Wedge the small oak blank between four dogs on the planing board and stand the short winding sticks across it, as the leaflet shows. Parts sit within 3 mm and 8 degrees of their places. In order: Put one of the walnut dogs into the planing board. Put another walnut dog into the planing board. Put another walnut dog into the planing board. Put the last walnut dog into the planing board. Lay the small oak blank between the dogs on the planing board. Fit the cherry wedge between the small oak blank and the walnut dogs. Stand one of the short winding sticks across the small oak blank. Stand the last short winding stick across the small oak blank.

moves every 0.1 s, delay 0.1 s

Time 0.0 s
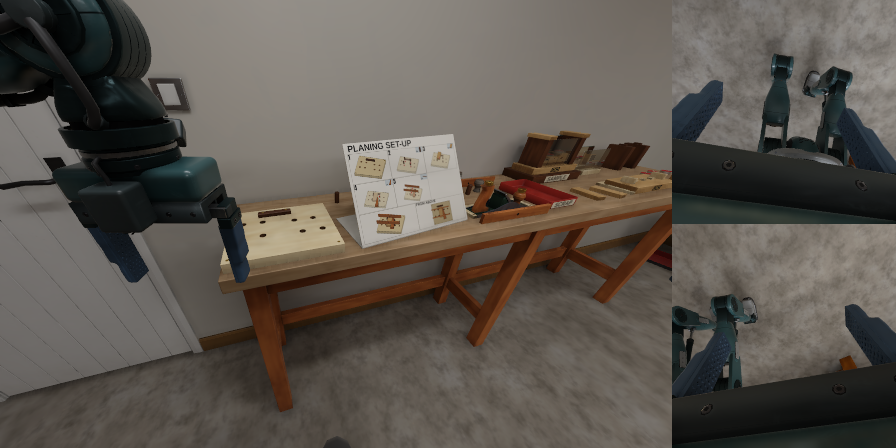C531 R618551298500600499600500499110e547483279 L458547298500600500600500500110e388505272 E500531

hold
R500498500 L500498500
R500494500e500494500 L500494500e500494500
R500488500e500487500 L500488500e500487500
R500483500e500482500 L500482500e500482500
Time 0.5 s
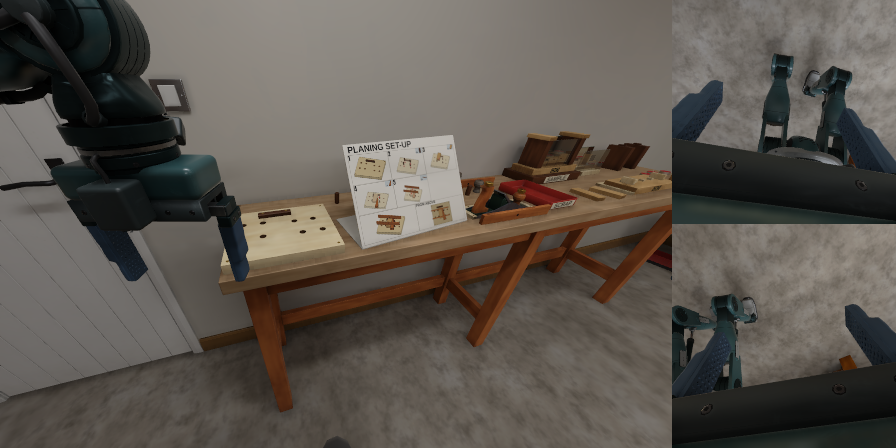C531 R618551298500600499600500499110e547483279 L458547298500600500600500500110e388506272 E500531

R500478500e500480500 L500478500e500480500
R500475500e499479499 L500475500e501478500
R500475500e499479499 L500476500e501478500
R500478500e500480500 L500479500e500479500
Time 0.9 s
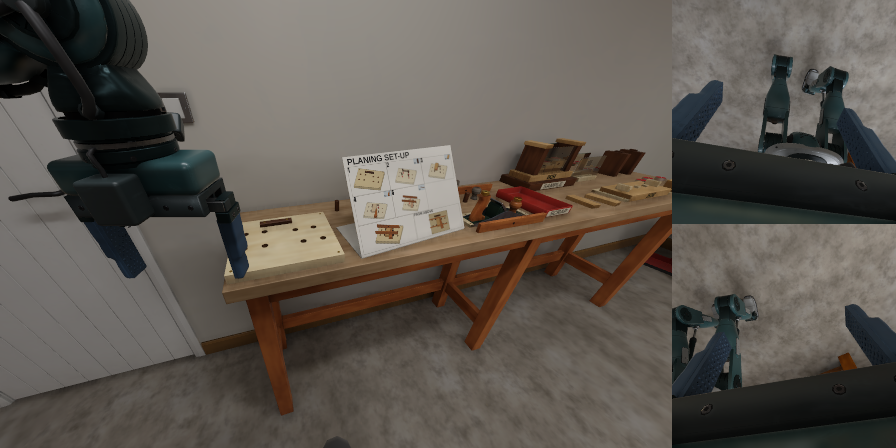C531 R618549298500600499600500499110e547484279 L458545298501600500600499500110e388506272 E500531

R500480500e500480500 L500480500e500480500
R500482500e500480500 L500482500e500481500
R500481500e500480500 L500480500e500480500
R500480500e500480500 L500480500e500480500
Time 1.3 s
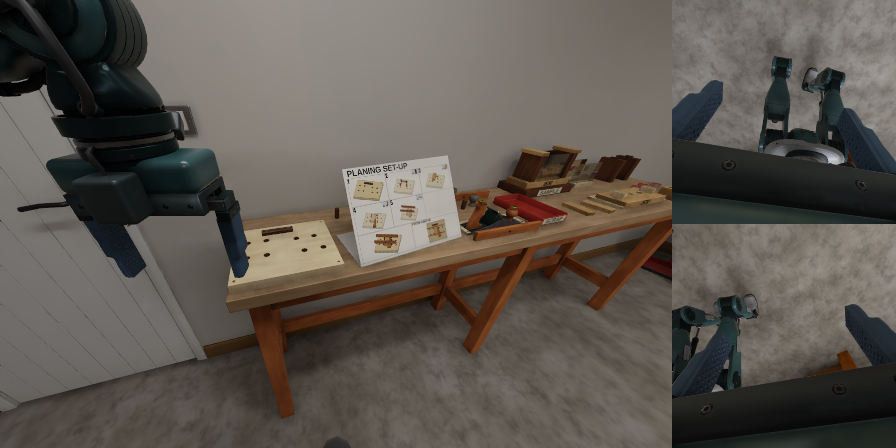C531 R618549298500600499600500499110e547484279 L458545298500600500600500500110e388506272 E500531

R500481500e500480500 L500481500e500480500
R500481500e500480500 L500481500e500481500
R500481500e500481500 L500481500e500481500
R500481500e500481501 L500481500e500481500
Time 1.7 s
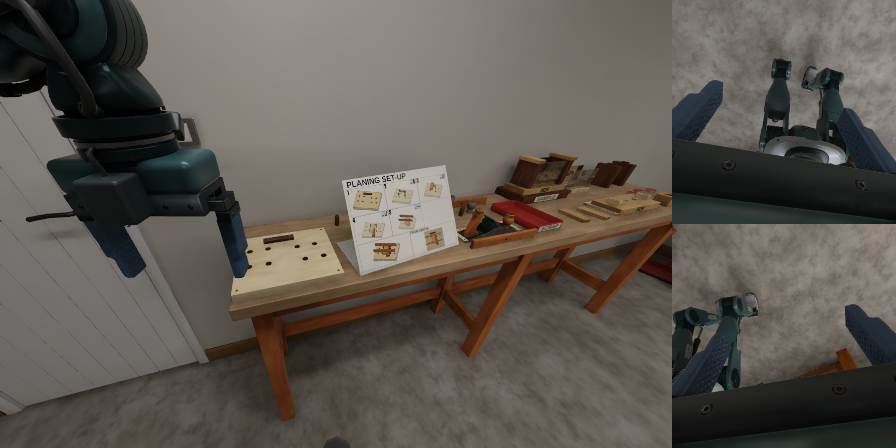C531 R618549298500600499600500499110e547483278 L458545298500600500600500500110e388506272 E500531

R500481500e500481501 L500482500e500481500
R500480500e500480500 L500480500e500480500
R500481500e500480500 L500481500e500481500
R500483500e500480500 L500482500e499481500
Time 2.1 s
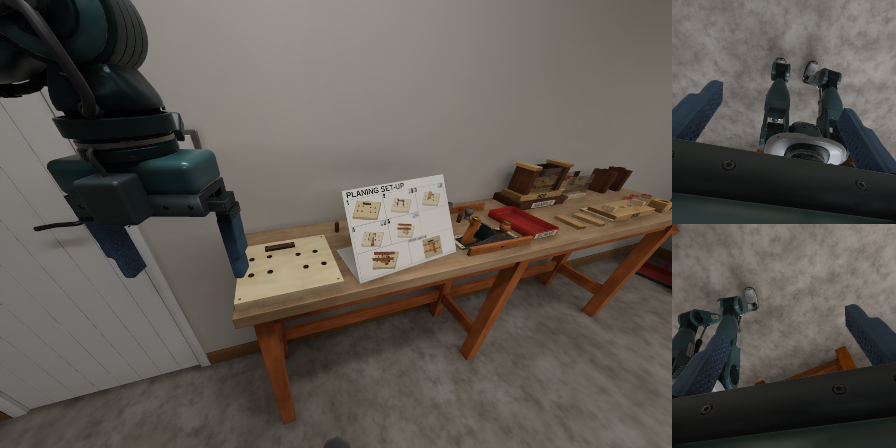C531 R618549298500600499600500499110e547484279 L458546298500600500600500500110e388506272 E500531

R500487500e501481501 L500486500e499482500
R500492500e501487501 L500492500e499488500
hold
hold
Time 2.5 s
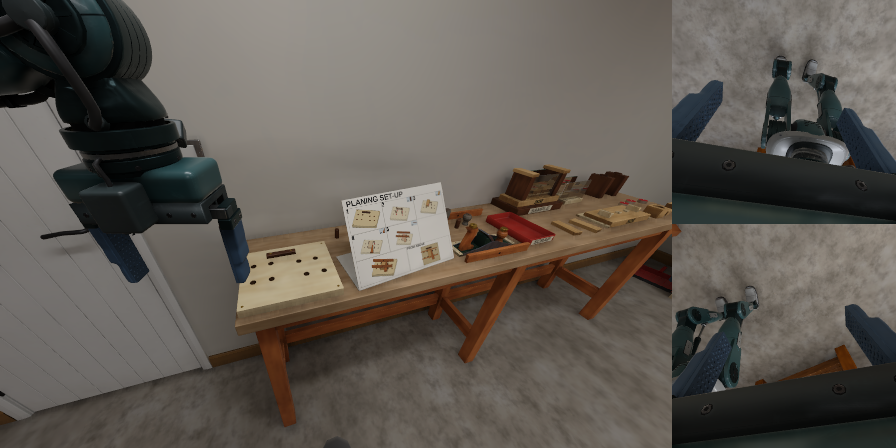C531 R618551298500600499600500499110e547483279 L458548298500600500600500500110e388505272 E500531

hold
hold
hold
E500504
E500520
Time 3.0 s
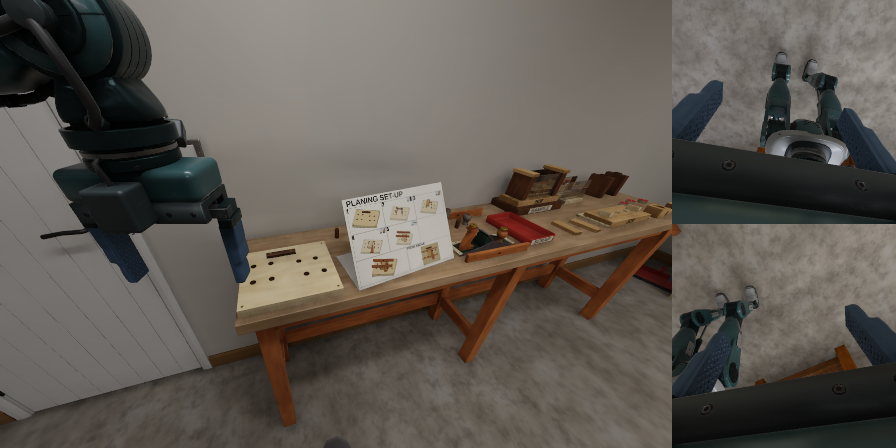C531 R618551298500600499600500499110e547483279 L458547298501600500600499500110e388505272 E500531

E499538
E499544
hold
hold
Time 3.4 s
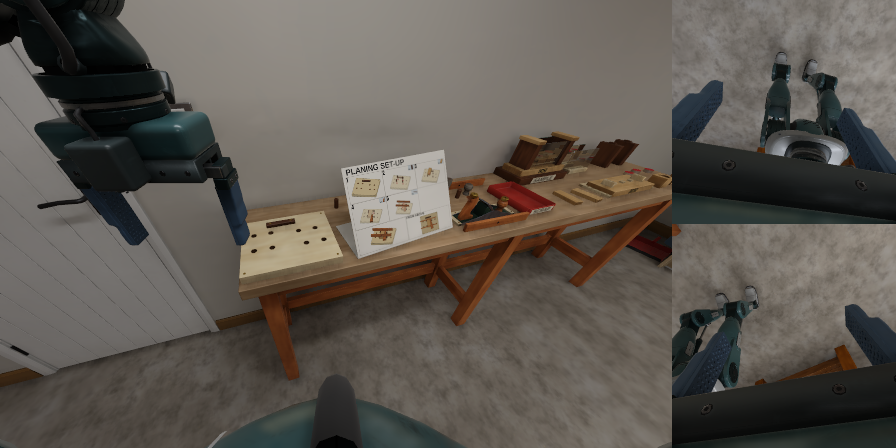C539 R618548300500600499600500499110e547479280 L458544299501600500600499500110e388502273 E500539

hold
hold
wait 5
R500501498499499500500
R499502496497497500500
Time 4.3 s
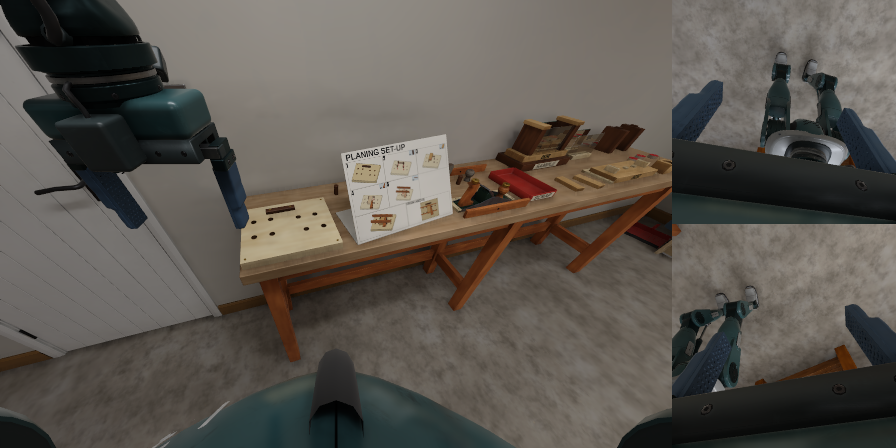C541 R618547300500600499600500499110e547479280 L458543299501600500600499500110e388501273 E500541

R499502494496496500500
R499503493495495501500e499505506
R499504491493494501500e499507508
R499504489492492501500e498507508
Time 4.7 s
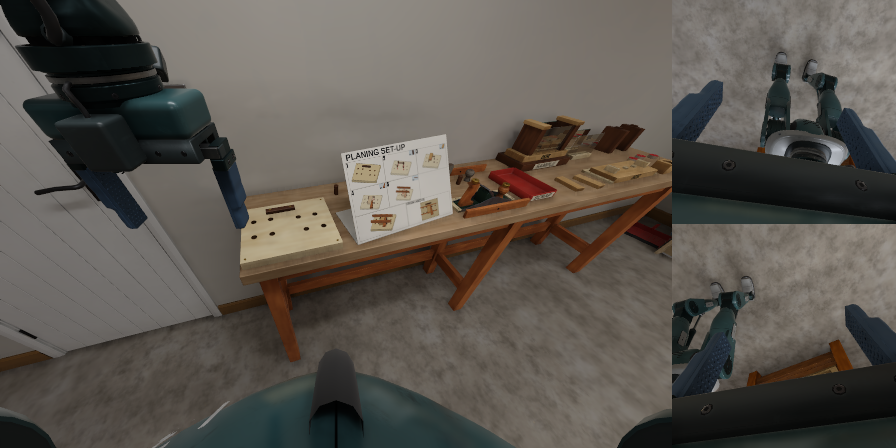C541 R617548297500600494600501505110e547480282 L458543299501600500600499500110e388501273 E500541

R498503486491491502500e498507508
R498503485489491502500e498508509
R498504483488490503500e498509510
R497503482487488504500e498511511
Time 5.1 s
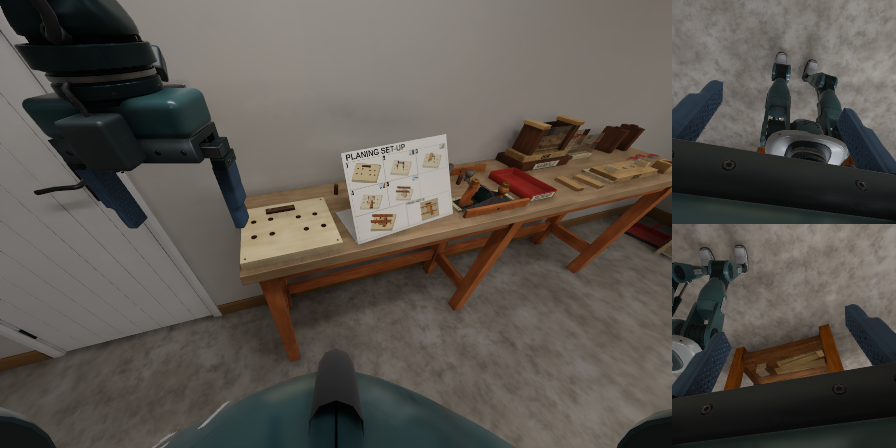C541 R617550292499598480598505518110e546483285 L458543299500600500600500500110e388501273 E500541

R497502480486488505500e497512512
R496500479484488506500e497513513
R495498478483487508500e497515513
R495496477482486509500e496517513
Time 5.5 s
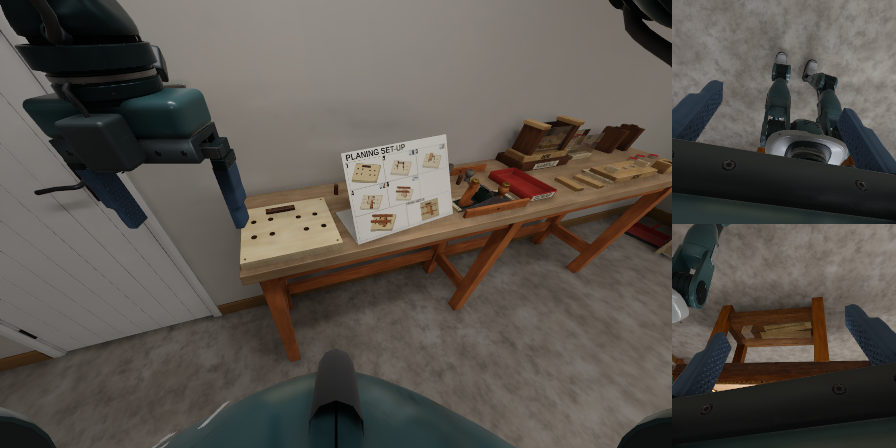C541 R615551283497591459593518533110e545488290 L458543299500600500600500500110e388501273 E500541

R495494477482487510500e496518514
R494491477481488512500e497519514
R493489478480489514500e497520514
R492487479479489516500e496522514
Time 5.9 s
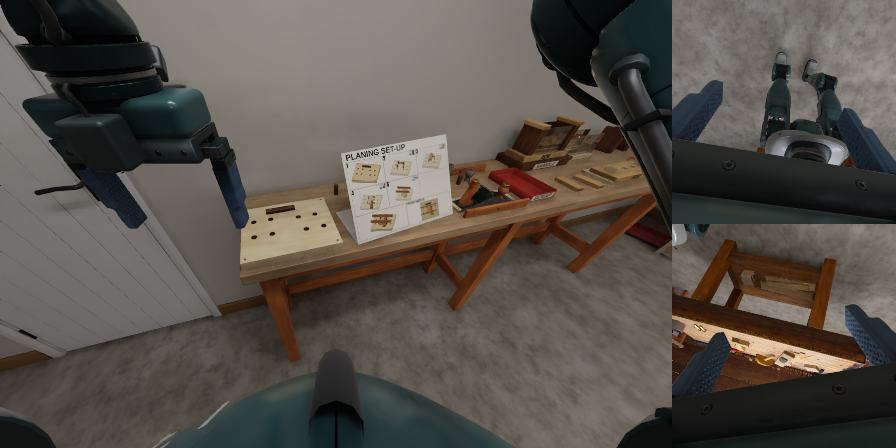C541 R613548273494576435580542542110e543496296 L458543299501600500600499500110e388501273 E500541

R492485481479491517500e497524514
R492483483481494517500e499526514
R495484485485497517500e502528514
R499487487491500515500e508529514
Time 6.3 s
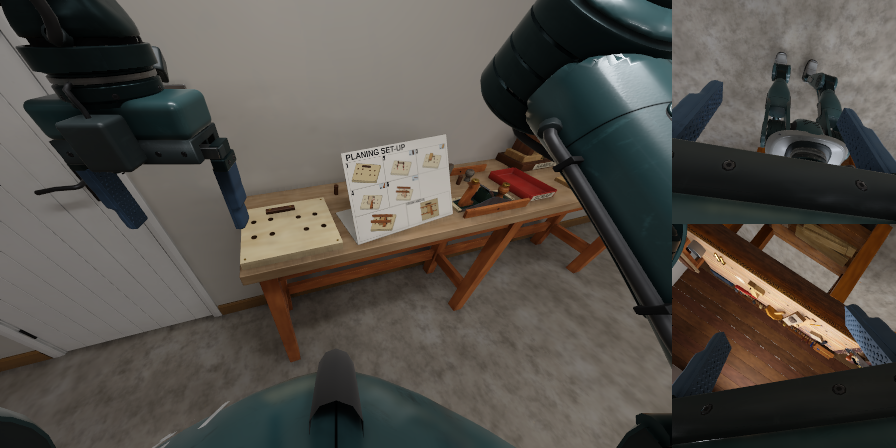C541 R609541265488550414560572534110e542506302 L458544299500600500600500500110e388501273 E500541

R505492488498502511500e515529514
R511497489505503505500e520526512
R516499490509502500500e523528511
R519497491510500497500e524528509
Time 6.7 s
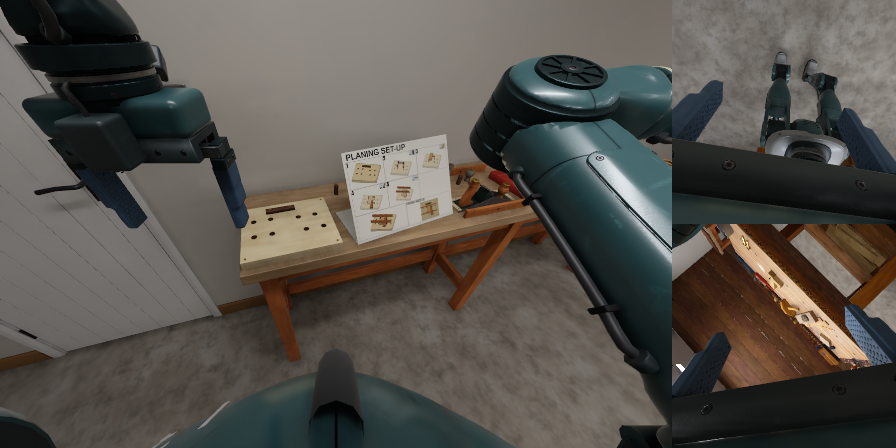C541 R611537259479544413548582530110e548518308 L458543299501600500600499500110e388501273 E500541

R520493492509497496500e524528507
R521490493507494494500e524529505
R522486494504492493500e526528502
R522481496502490492500e527529500
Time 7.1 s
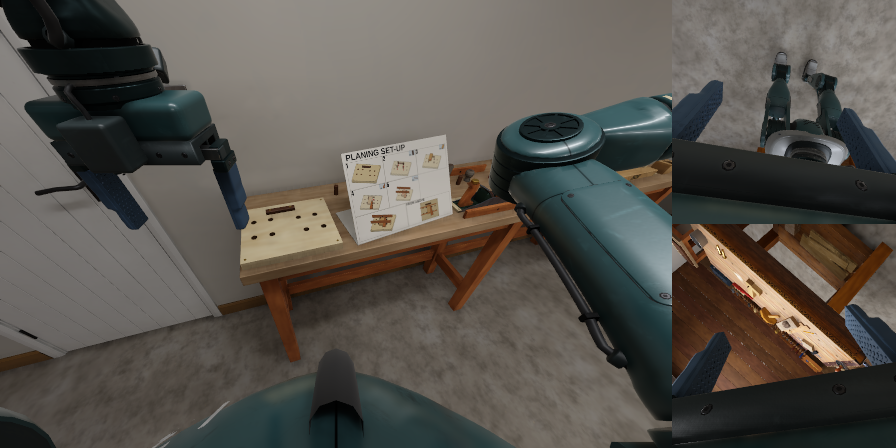C541 R620535256486557419552574543110e559531311 L458544299501600500600499500110e388501273 E500541

R522476499499487492500e527531498 Le500501501
R521471503496484492500e526533496
R519468507492482492500e524532494
R517465513488480492500e525533491
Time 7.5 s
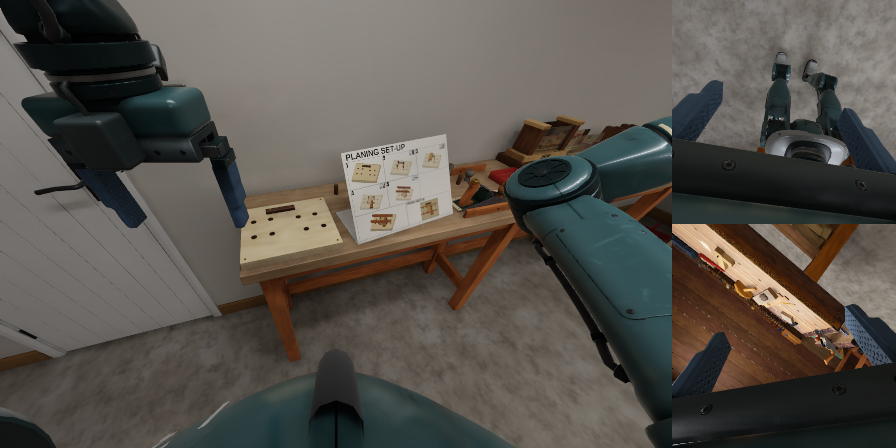C541 R629525256508557418551568553110e571544311 L458543299500600500600500500110e388501274 E500541

R514463520483479493500e527533488
R510462527478478495500e525532486
R506463535474479496500e524530484
R502466544469480498500e525529481
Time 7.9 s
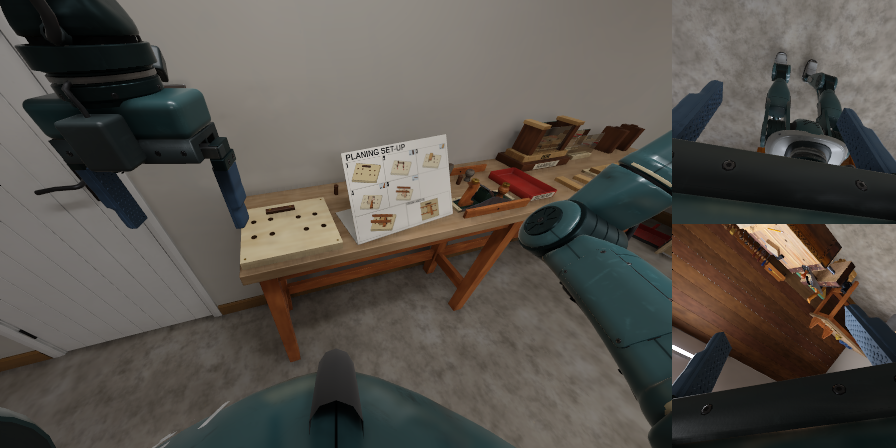C541 R636509264540534415541576550110e582558306 L458543299501600500600499500110e388501273 E500541

R498471553464481499500e527529477
R493476556461486495500e531528471
R488478547461494486500e539525463
R484477530468501474500e544518457
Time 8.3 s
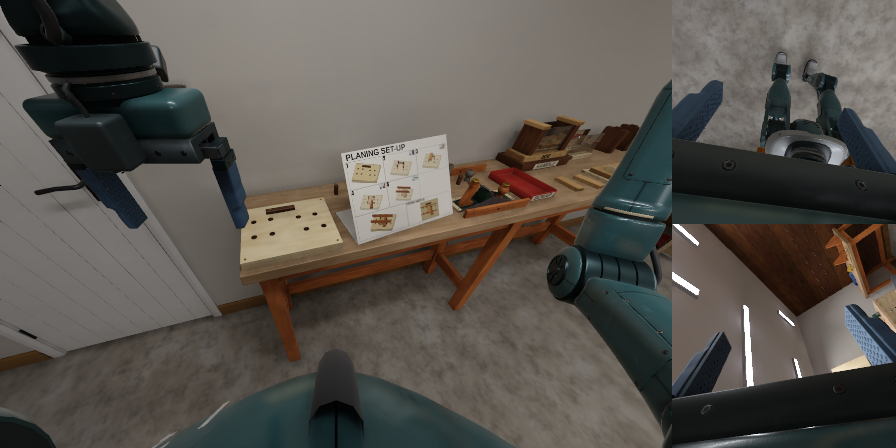C541 R634496287563487424536592515110e594570296 L458543299501600500600499500110e388501273 E500541

R479475517476503465500e545508453
R473476514479501461500e542500452
R467482520477499460500e539493451
R463490528475496462500e535487452
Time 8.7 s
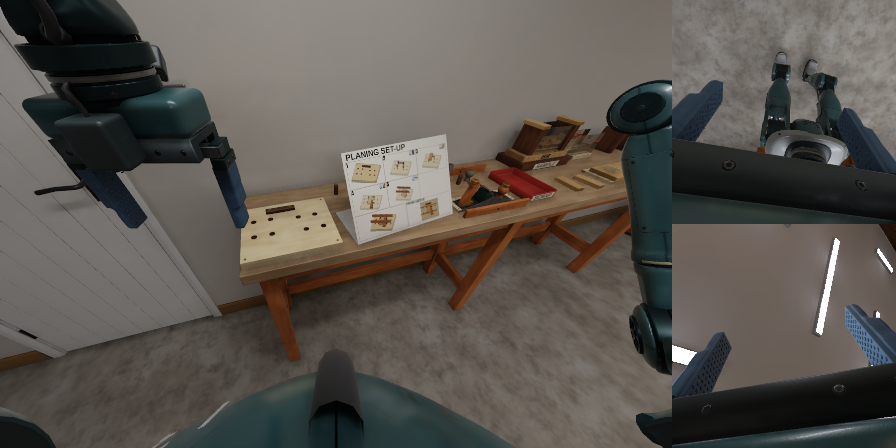C541 R625486297541432439574564479110e613574276 L458543299501600500600499500110e388501273 E500541

R459500535472495463500e532479454
R452511541469496463500
R436527547466502458500
R425545548468511454500
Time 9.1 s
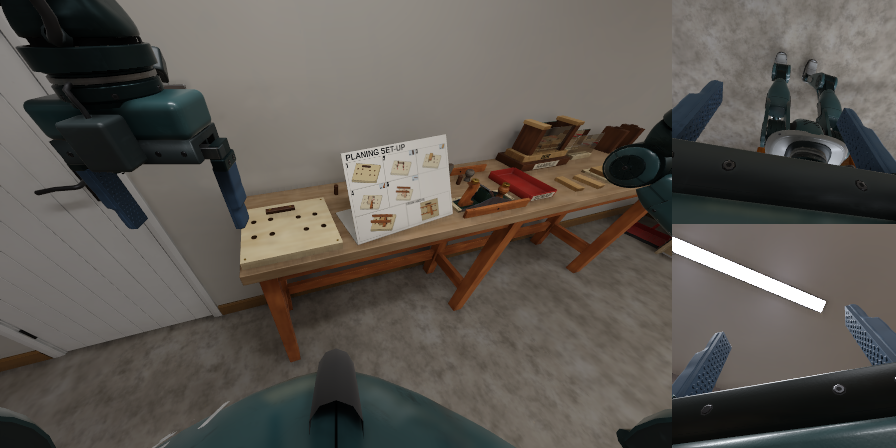C541 R607486312494403477596501471110e627566256 L458544299501600500600499500110e388502274 E500541

R428559542475516454500e511474478
R441566533484518456500e507480484
R452569524492517457500
R459564511502514459500
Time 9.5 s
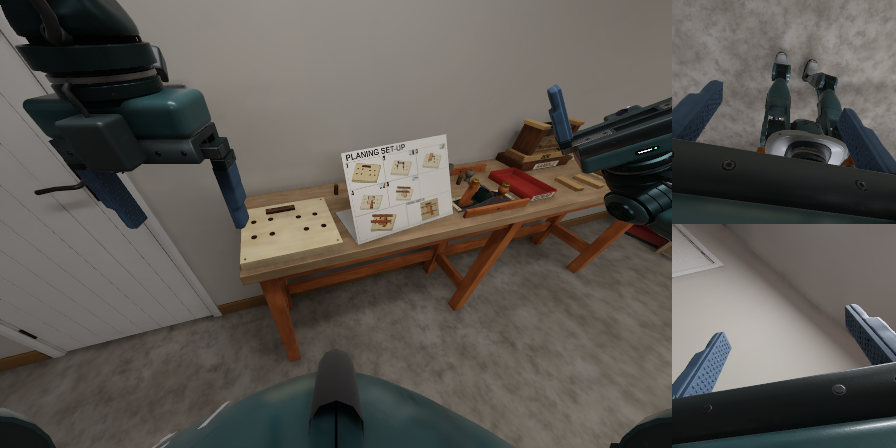C541 R577510330434428521565431467110e632554246 L458543299500600500600500500110e388501273 E500541

R460550492515508462500e502487497
R458532474527499467500e501491501
R460519463534491474500e500495506
R465515461535487478500e499498509
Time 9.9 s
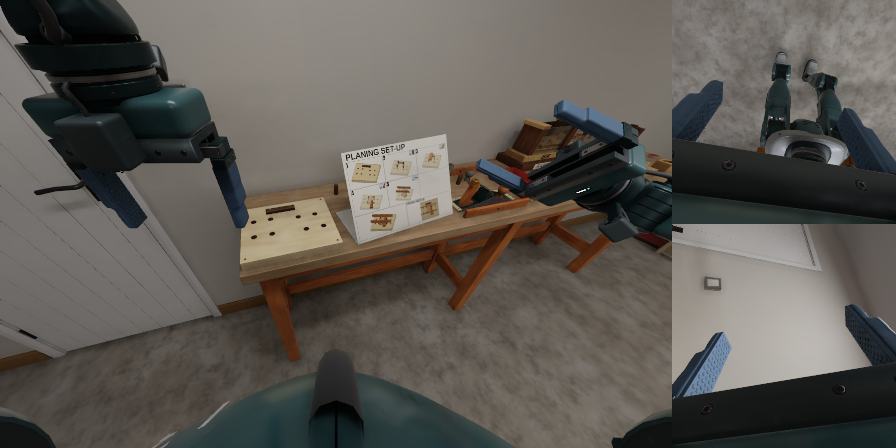C541 R559532327407469521515418444110e633549244 L458543299500600500600500500110e388501273 E500541

R471517462534486480500e499499508
R476520464534485482500e499498509
R481522467533484483500e499498509
R486523470531484484500e499496509
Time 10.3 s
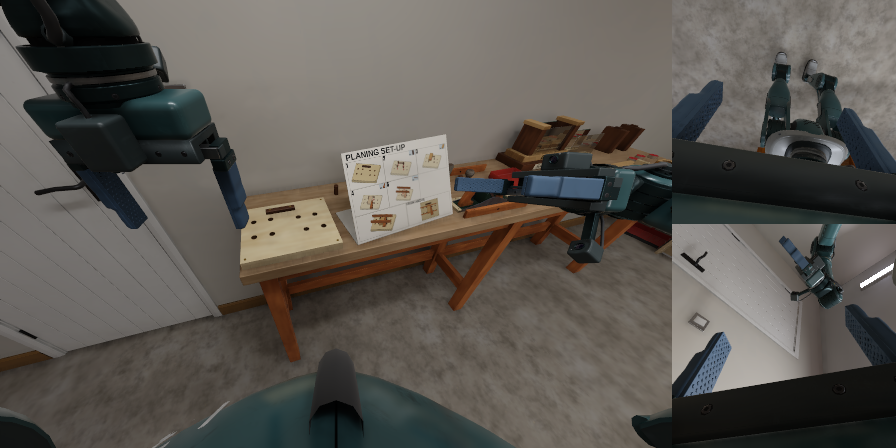C541 R545540311401495491510454412110e633548248 L458543299500600500600500500110e388501274 E500541

R490525473530483484500e499494509
R495525477529483485500e499495508
R499526480528483486500e499495507
R503525483527483486500e499494506
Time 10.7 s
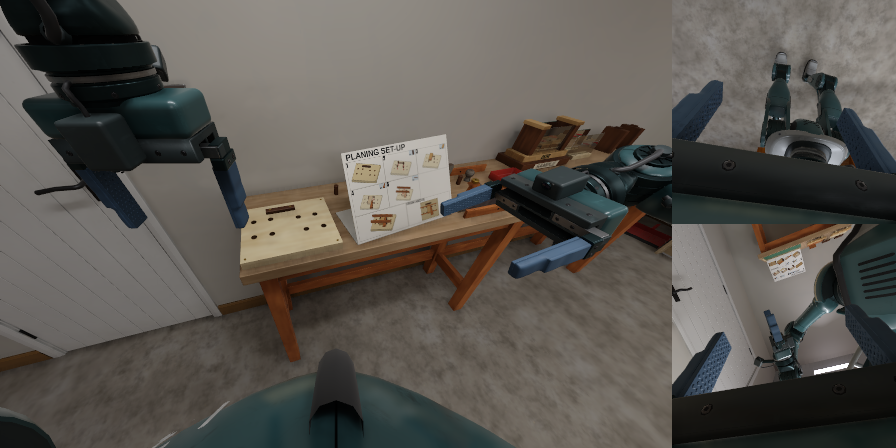C541 R541551299408527471528495404110e632546251 L458543299500600500600500500110e388501273 E500541

R506523487525483486500e499492507
R508522491523483486500e499493507
R511521494522482487500e500494506
R513519496521483487500e500493505
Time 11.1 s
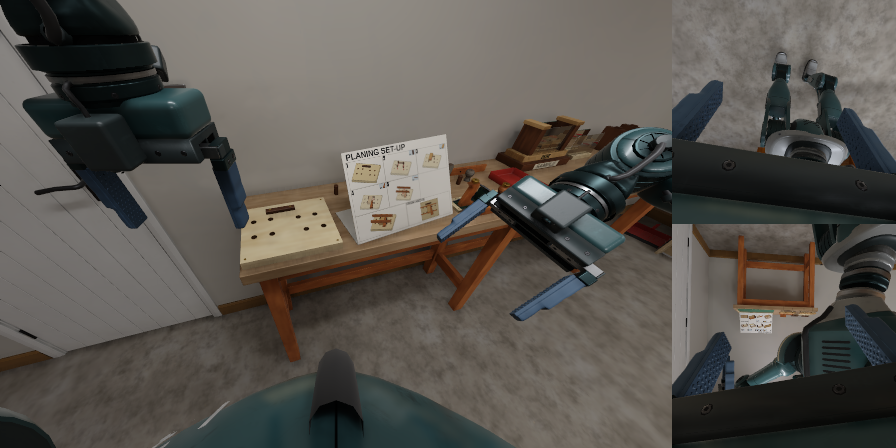C541 R543562293426557466554522419110e632543254 L458543299500600500600500500110e388501274 E500541

R514517498519484487500e499493505
R515514500517485488500e499492503 Le500500500
R516513502516485488500e499492502
R516510503515485488500e499491502
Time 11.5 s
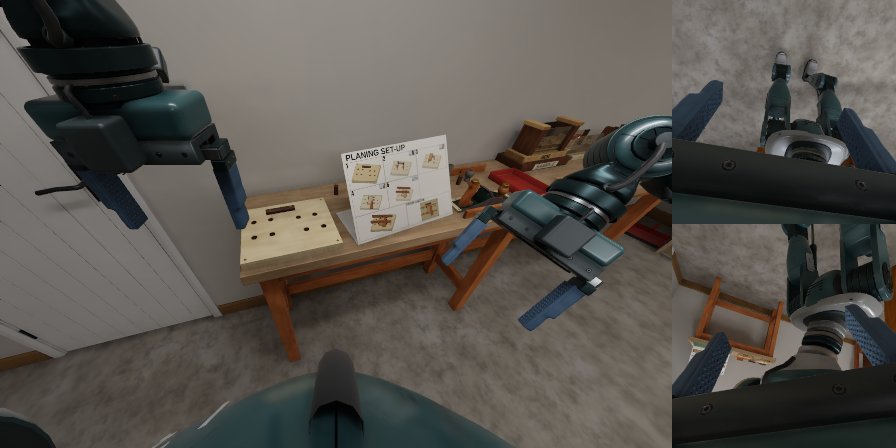C541 R550569292446579470577530443110e631540256 L458544299500600500600500500110e388502274 E500541

R516508504514486488500e499491502
R516506505513488488500e499494502
R515505506511489489500e499494502
R514503506510489490500e499494502
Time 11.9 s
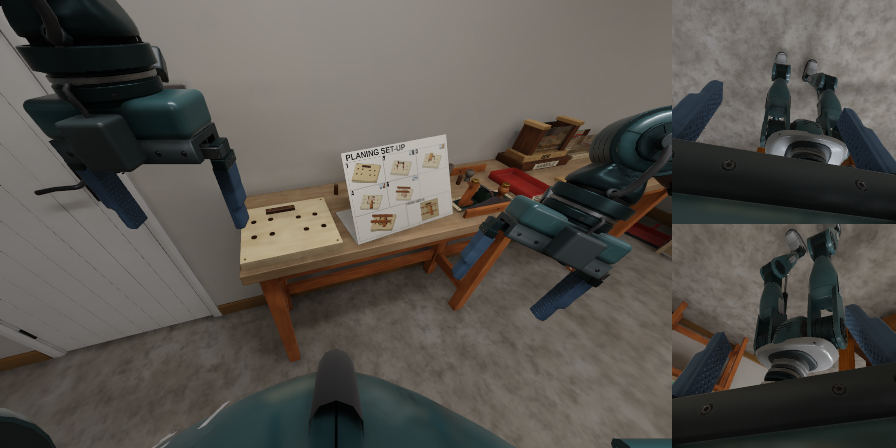C541 R557573294467592479591525467110e631536256 L458543299500600500600500500110e388501274 E500541

R514502506509490490500e499493501
R513501505508491491500
R512500505507492492500
R511499505506494493500
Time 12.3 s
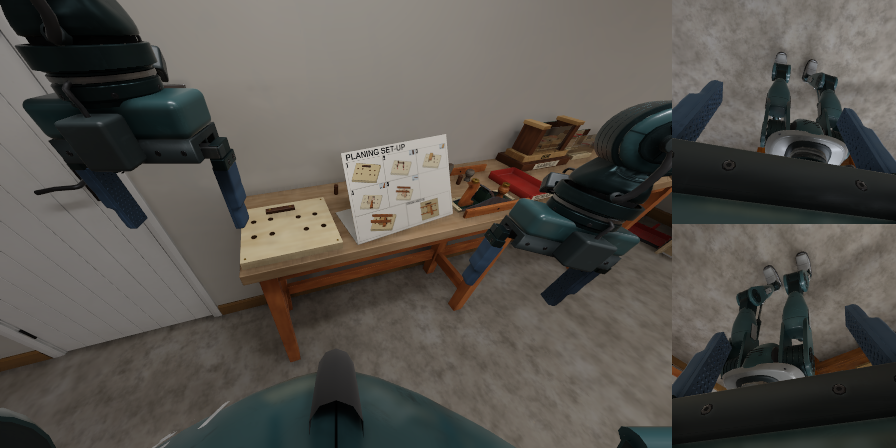C541 R563574296484598489598514486110e631534257 L458543299500600500600500500110e388501273 E500541

R509499505505494493500e499493501
R508499504504495494500
R507499503504496495500
R506499502503497496500
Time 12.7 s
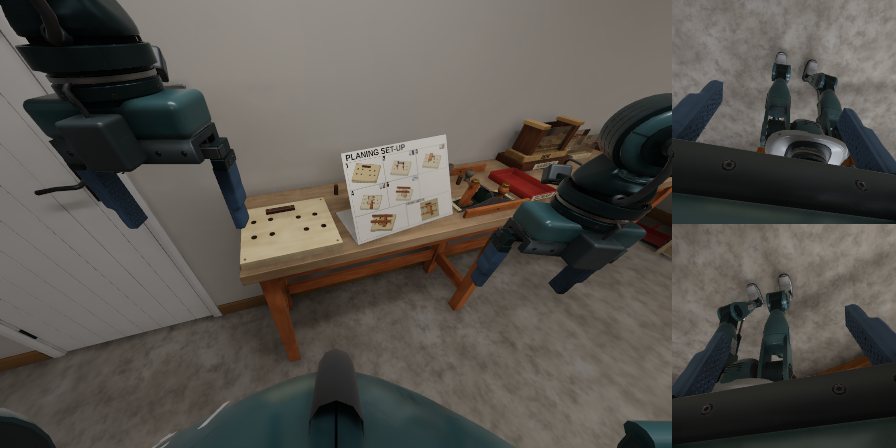C541 R567574298495600496600505495110e631532257 L458544299500600500600500500110e388501273 E500541

R504499502502497497500
R503499502501498498500
R502499501501499499500
hold
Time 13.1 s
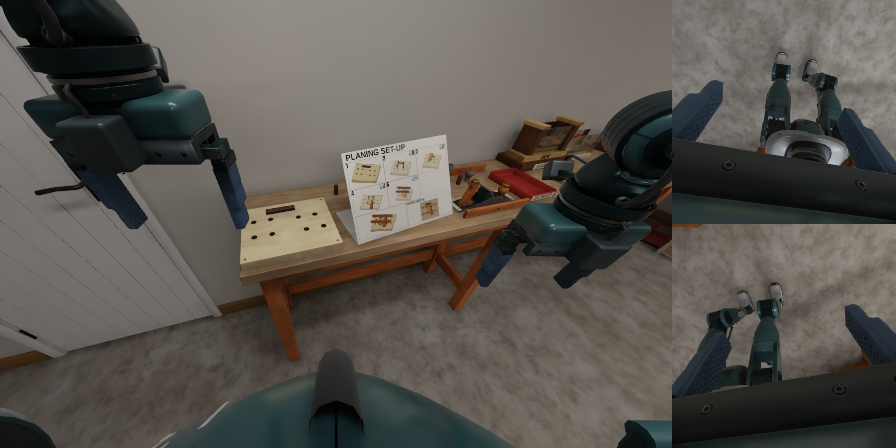C541 R569573299499600499600501500110e631532257 L458544299500600500600500500110e388501274 E500541

R500500500
hold
hold
B502499500
B508496500
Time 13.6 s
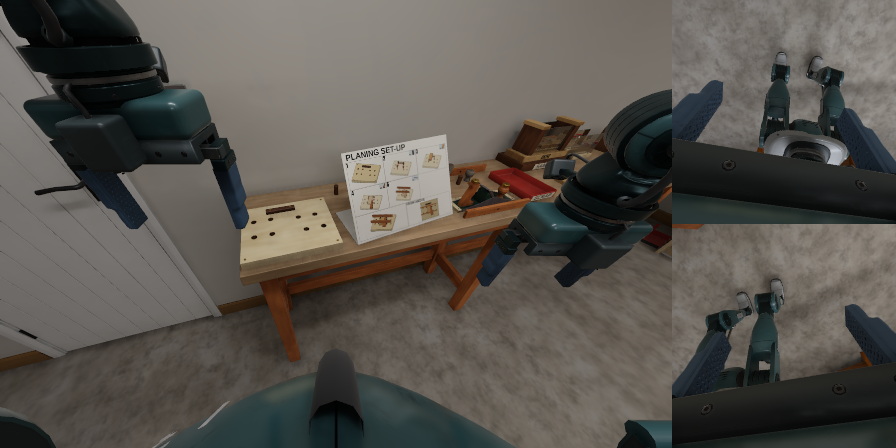C541 R570573299500600500600500500110e631532257 L458544299501600500600499500110e388501273 E500541

B516490499
B524485499
B532481499
B539477499
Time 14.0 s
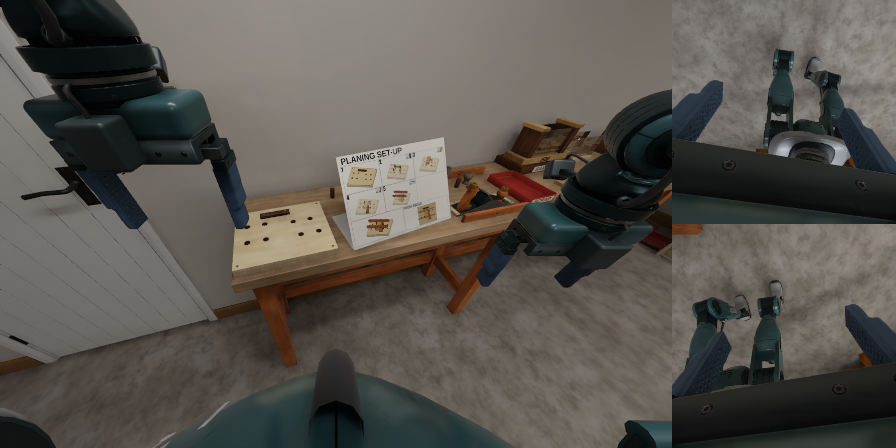C541 R570573299500600500600500500110e630532255 L458544299501600500600499500110e387502272 E500541

B545473499
B550470499
B554468498
B556467498
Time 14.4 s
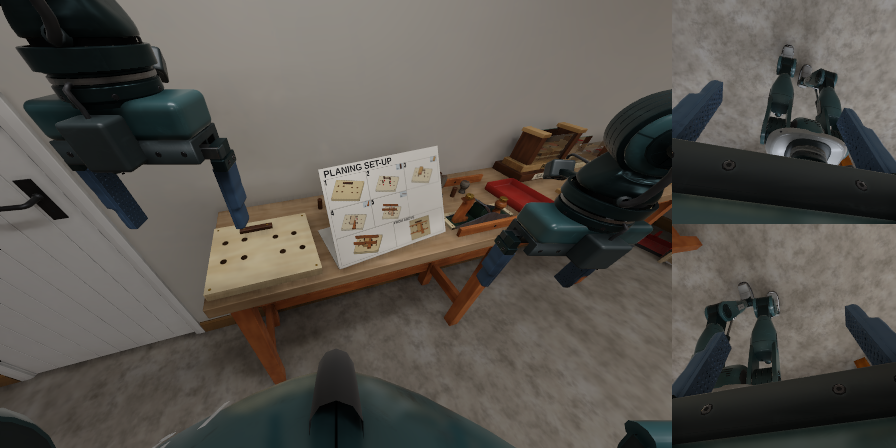C541 R570573299500600500600500500110e629532254 L458544299501600500600499500110e386502271 E500541

B557466498
B558466498
B557466498
B555467498
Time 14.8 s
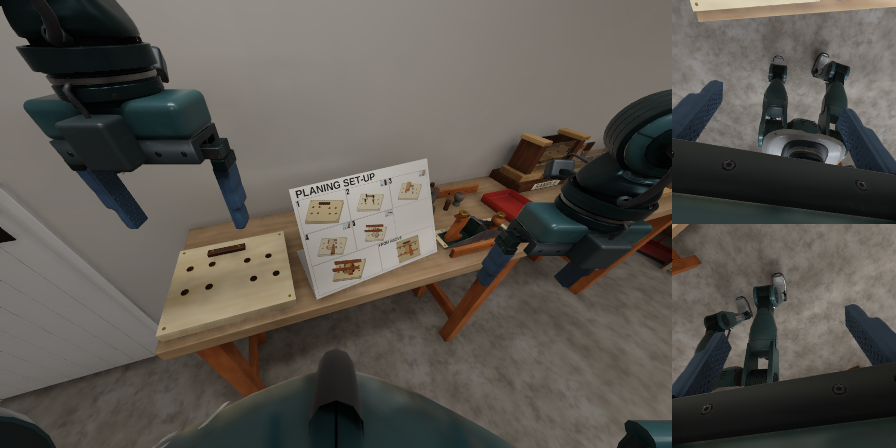C541 R570573299500600500600500500110e629532254 L458544299500600500600500500110e386502270 E500541

B551470499
B546473499
B540476499
B534479499
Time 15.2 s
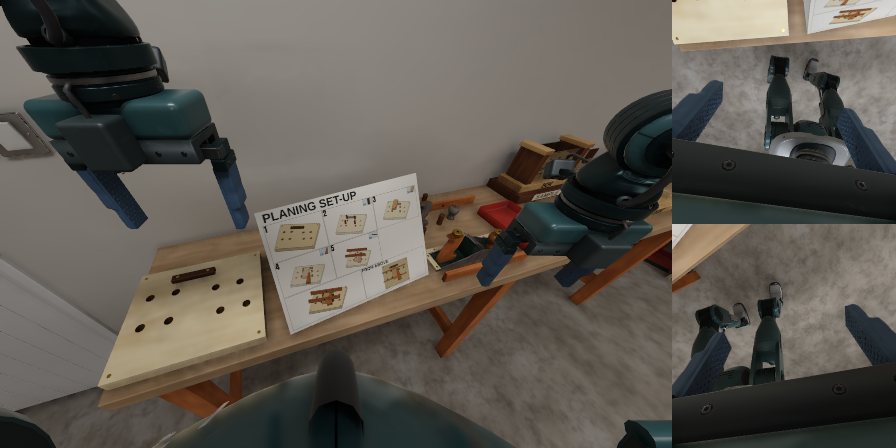C541 R570573299500600500600500500110e629532254 L458544299500600500600500500110e386501271 E500541

B527484499
B519489499
B511494499
hold
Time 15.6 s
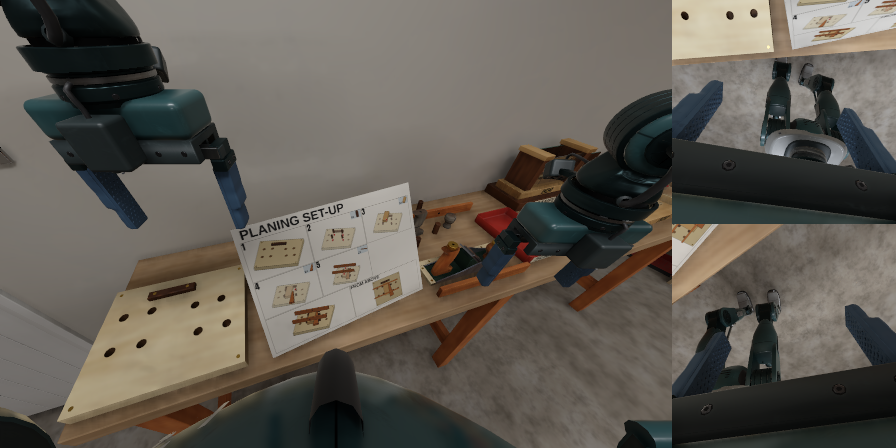C541 R569573299500600500600500500110e630532256 L458544299500600500600500500110e387501272 E500541

hold
hold
hold
hold
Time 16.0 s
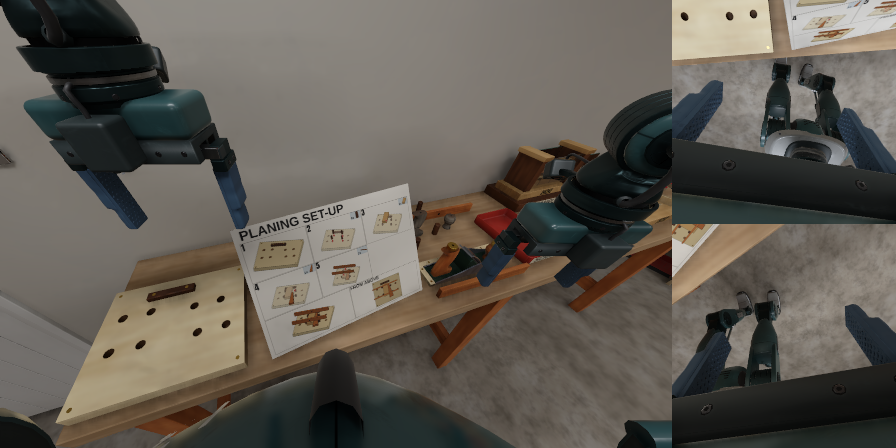C541 R570573299500600500600500500110e631532257 L458544299501600500600499500110e388501274 E500541

L498505510500500500460
L495510521500500500460
L493515533500499500460
L492519542500499500460e504509513
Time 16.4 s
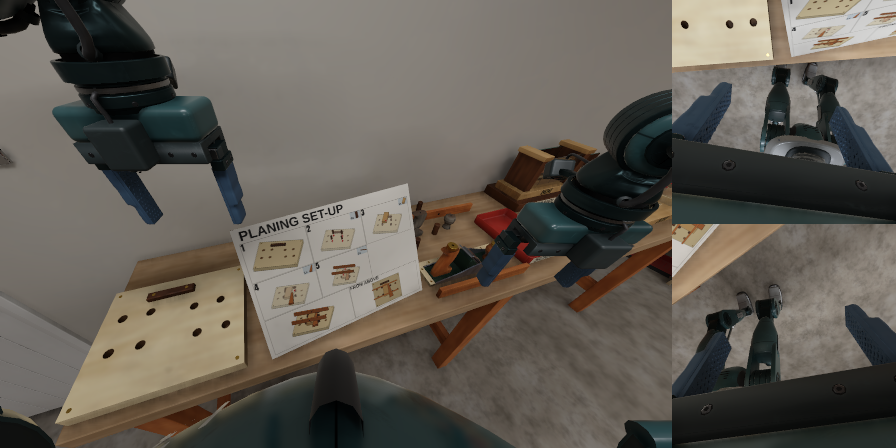C541 R570573299500600500600500500110e631532257 L457546305501600500600499500090e388503275 E500541

L491521547500499500460e506509515
L490521548500499500468e508511517
L490522548e510510517
L490522549
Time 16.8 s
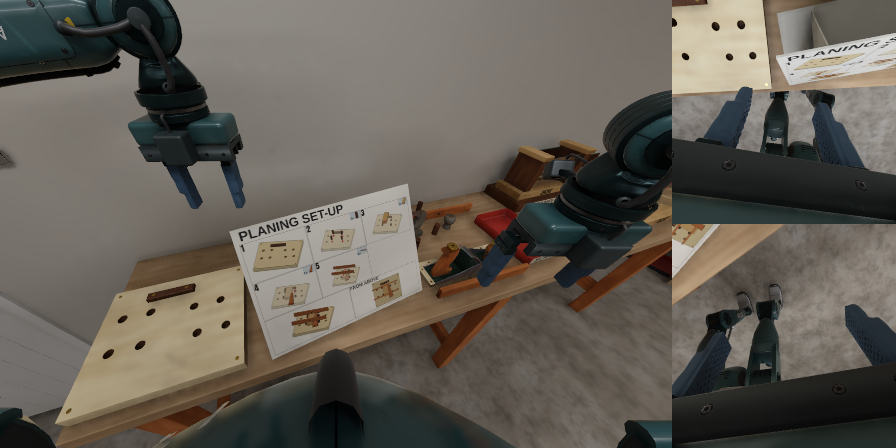C541 R570573299500600500600500500110e631532257 L452556326501600499600499502054e390508282 E500541

L491522548
L491524547501499501500
L491527546
L492530543
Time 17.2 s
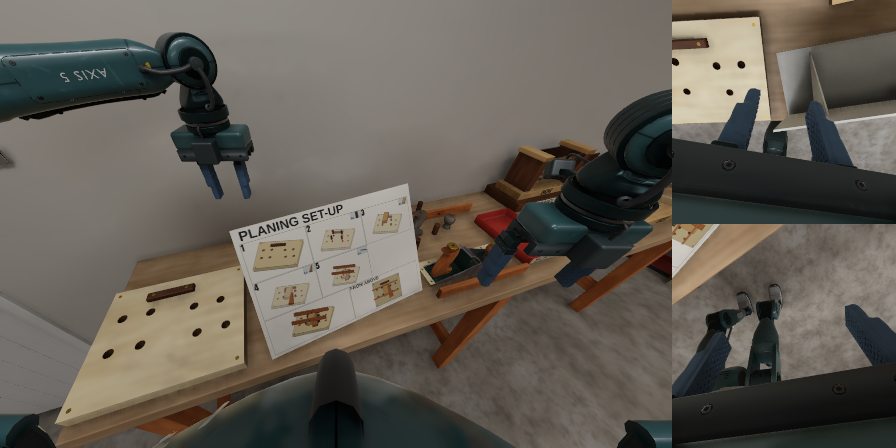C541 R570573299500600500600500500110e631532257 L448566346500600499600500503045e396513290 E500541

L493535539
L493540535501499500500
L494544530e516519515
L496547524
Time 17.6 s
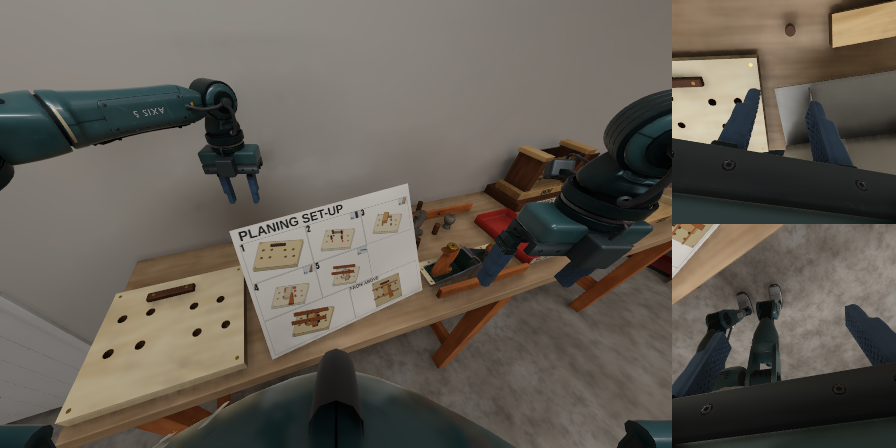C541 R570573299500600500600500500110e631532257 L445582363500600499600500504045e404522299 E500541

L498550518
L498552513
L499551508
L500551503
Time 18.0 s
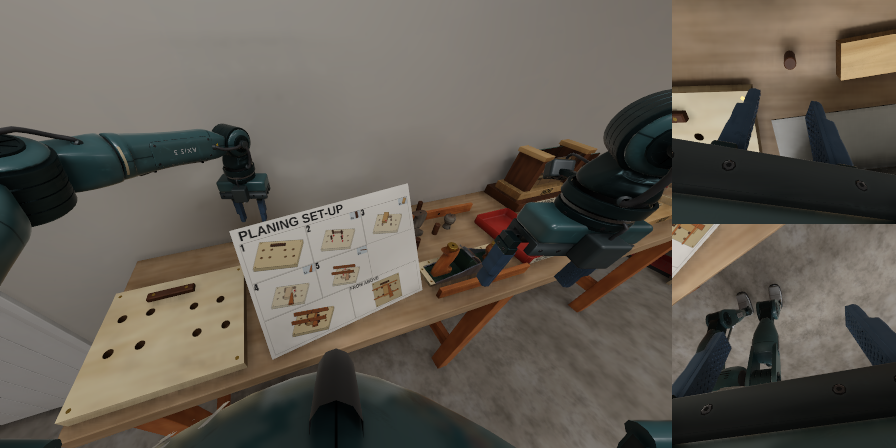C541 R570573299500600500600500500110e631532257 L443604370500600500600500504045e409532304 E500541

L500541501
L500530500
L500516500
hold
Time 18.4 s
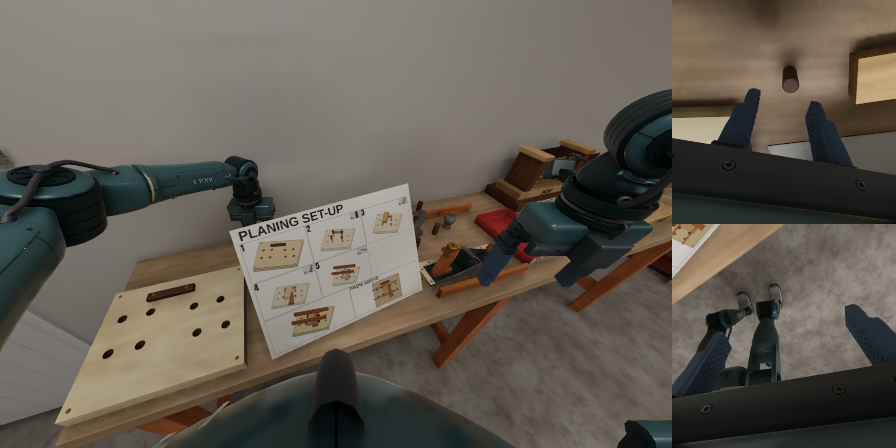C541 R570573299500600500600500500110e631532257 L444621370500600500600500504045e412542306 E500541

hold
hold
hold
L503510501
L506520501499499500500
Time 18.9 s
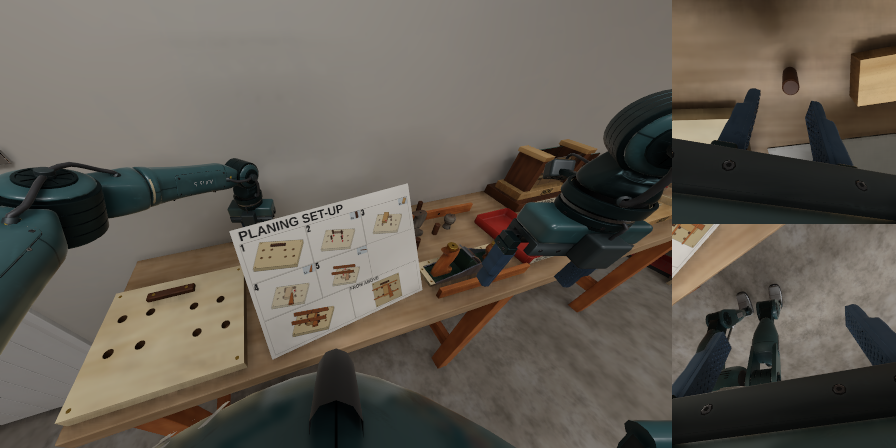C541 R570573299500600500600500500110e631532257 L444621370500600500600500504045e412543306 E500541

L505524501
L503521501
L501513500
hold
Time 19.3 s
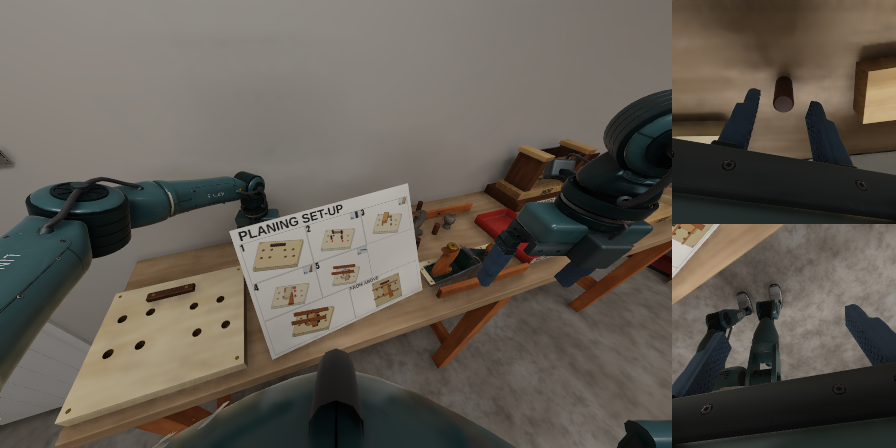C541 R570573299500600500600500500110e631532257 L446631371500600499600500504045e416548307 E500541

hold
L500500500501500500460
L500500500500500500460
L499500500500500500460
L500500500500500499465
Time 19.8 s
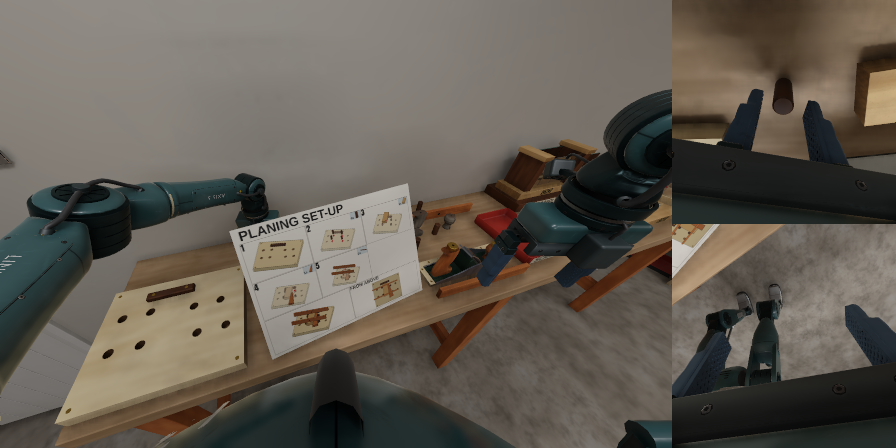C541 R570573299500600500600500500110e631532257 L445631371500600500600500504035e416549307 E500541

hold
L500500500500500500500
hold
hold
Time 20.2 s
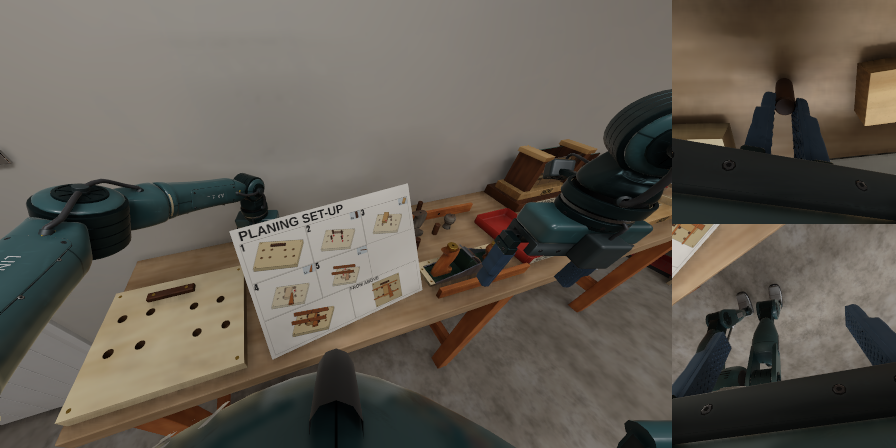C541 R570573299500600500600500500110e631532257 L445631371500600500600500504017e416549307 E500541

R501508508504500500460 L501487500
R503516518509500500460 L501473500
R503521527513500500460 L500460500e492473498
R502523534516500500460 L499452499e491471497
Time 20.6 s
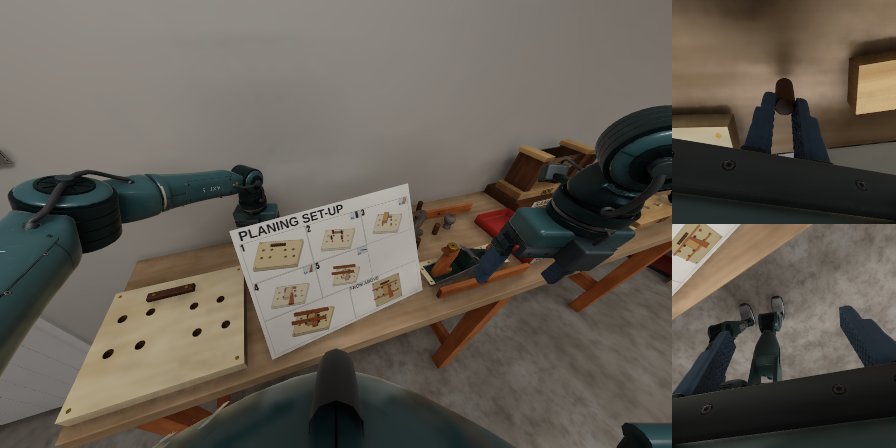C541 R570578305500600509600500500096e631533256 L446623371500600500600500504017e415546307 E500541

R501523538517500499460 L497449497e490472496
R500521540518500499463 L494451494499499500500
R499519541518500500500 L483460485500498500500
R498518538516500500500 L473473475500497500500
